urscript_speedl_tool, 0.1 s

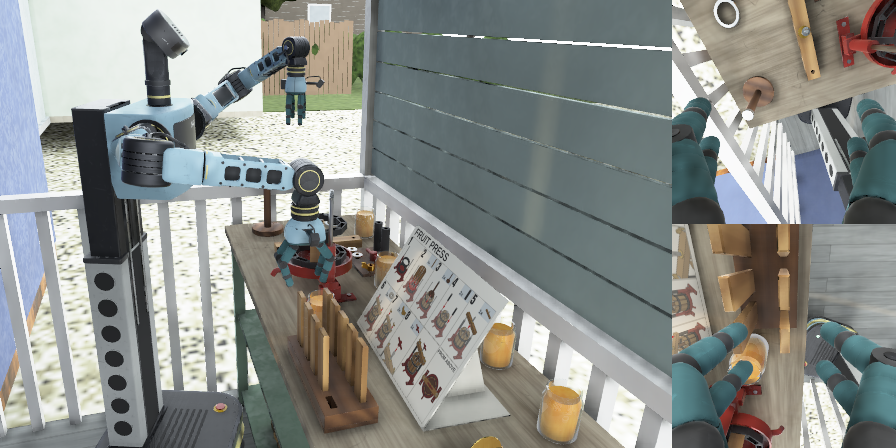R -57 522 1117, 0 100 0, -95 0 -30, 57, tips 19 -37 131, 19 37 131, -19 36 131, -19 -36 131. L -124 305 1861, 0 100 0, -3 0 -100, 112, tips 19 66 131, 19 -66 131, -19 -66 131, -19 66 131. Base. Camera 742, 1 34 94, 100 -2 0

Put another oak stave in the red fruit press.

speedl(in_tool([0.005, 0.013, 0.105, 0.00, 0.00, 0.00]), a=5) # right
rq_move(125) # right
set_thumb([0.000, 0.000, 0.000]) # right
set_index([0.000, 0.000, 0.000]) # right
set_middle([0.000, 0.000, 0.000]) # right
set_ring([0.000, 0.000, 0.000]) # right
speedl(in_tool([0.000, 0.000, 0.000, 0.00, 0.00, 0.00]), a=5) # left
rq_move(0) # left
set_thumb([0.000, 0.000, 0.000]) # left
set_index([0.000, 0.000, 0.000]) # left
set_middle([0.000, 0.000, 0.000]) # left
set_ring([0.000, 0.000, 0.000]) # left
set_base([0.000, 0.000, 0.00])
